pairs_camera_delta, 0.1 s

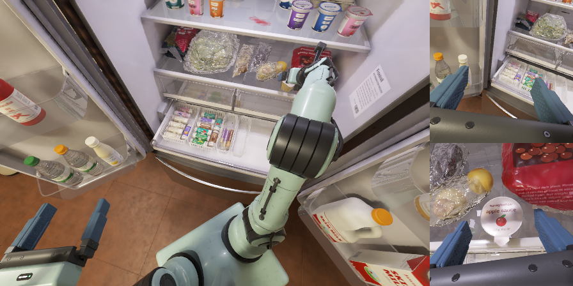R 318 -258 657, 12 -31 94, 99 15 -8, 94. L -277 132 323, -10 -68 72, 100 -6 7, 94. Camera 1596, 0 -49 -87

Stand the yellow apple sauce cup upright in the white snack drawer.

R: position x=+4 y=-11 z=+31 rotation rx=-0.3 ry=-0.1 rz=-0.2 | L: position x=+0 y=+0 z=+0
